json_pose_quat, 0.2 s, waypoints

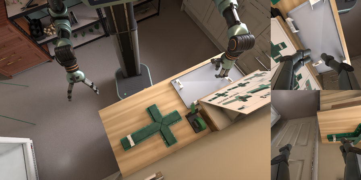R 408 -273 246, 60 1 -80, -12 99 -8, 126, tips 0 -75 146, 12 74 147, -12 74 147. L 399 500 191, 5 4 -100, -98 19 -5, 26, tips 0 22 145, 12 -21 146, -12 -21 146. Base. Camera 713 12 943, -37 0 -93, 17 98 -7
{"right": {"position": [0.408, -0.273, 0.246], "rotation": [0.316, -0.069, 0.946, -0.020], "gripper": 0.126, "thumb": [0.000, -0.075, 0.146], "index": [0.012, 0.074, 0.147], "middle": [-0.012, 0.074, 0.147]}, "left": {"position": [0.399, 0.500, 0.191], "rotation": [0.033, -0.635, 0.772, -0.002], "gripper": 0.026, "thumb": [0.000, 0.022, 0.145], "index": [0.012, -0.021, 0.146], "middle": [-0.012, -0.021, 0.146]}, "base": [0.000, 0.000, 0.000]}

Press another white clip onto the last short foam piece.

{"right": {"position": [0.408, -0.272, 0.246]}, "left": {"position": [0.396, 0.534, 0.188], "rotation": [0.049, -0.528, 0.848, -0.002]}}
